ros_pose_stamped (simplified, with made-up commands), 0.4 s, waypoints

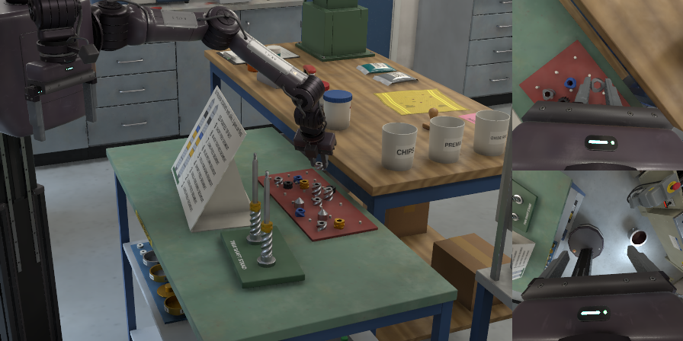R 396 -199 468, 0 0 -100, 0 -100 0, 110. L 402 705 81, -11 49 -87, 98 21 0, 25. Base. Camera 1398 -1026 924, -53 75 -40, 82 58 0
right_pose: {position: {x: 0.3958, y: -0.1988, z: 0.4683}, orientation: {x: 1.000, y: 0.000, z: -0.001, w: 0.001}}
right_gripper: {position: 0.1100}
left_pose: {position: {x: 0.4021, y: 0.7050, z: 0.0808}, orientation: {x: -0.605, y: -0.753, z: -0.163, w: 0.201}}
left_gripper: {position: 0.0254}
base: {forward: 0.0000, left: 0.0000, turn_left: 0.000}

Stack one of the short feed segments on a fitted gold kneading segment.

right_pose: {position: {x: 0.3952, y: -0.1987, z: 0.4685}, orientation: {x: 1.000, y: 0.000, z: 0.000, w: 0.000}}
left_pose: {position: {x: 0.4313, y: 0.6493, z: 0.1338}, orientation: {x: -0.668, y: -0.698, z: -0.180, w: 0.185}}
left_gripper: {position: 0.0158}
base: {forward: 0.0000, left: 0.0002, turn_left: -0.001}
